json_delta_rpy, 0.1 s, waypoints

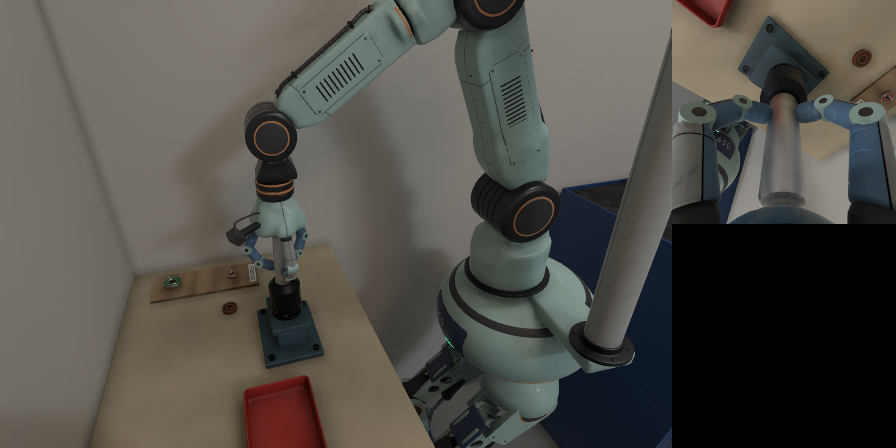R 416 36 163, 0 0 -100, 29 -96 0, 24, tips 0 -21 132, 17 9 133, -17 10 133. Base. Camera 395 576 570, -12 -85 -51, -99 14 0

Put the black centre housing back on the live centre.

{"arm": {"position": {"x": -0.7, "y": -0.4, "z": 1.3}, "rotation": {"roll": 0.0, "pitch": 0.0, "yaw": -40.9}, "grip": 0.07, "thumb": {"thumb_x": 0.0, "thumb_y": 11.6, "thumb_z": -7.6}, "index": {"index_x": -19.4, "index_y": -8.5, "index_z": -14.5}, "middle": {"middle_x": 18.9, "middle_y": -9.6, "middle_z": -14.0}}, "base": {"forward": -0.5, "left": 0.0, "turn_left": 0.0}}
